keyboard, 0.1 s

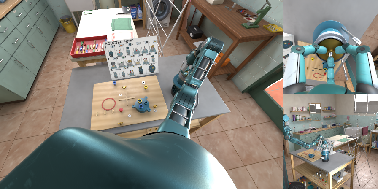R 293 503 481, 0 100 0, -3 0 -100, 25, tips 0 -21 136, 18 10 136, -18 10 136. Base. Head 34 57. Camera 725, 0 84 54, 100 0 0

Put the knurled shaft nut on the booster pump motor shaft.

> r16
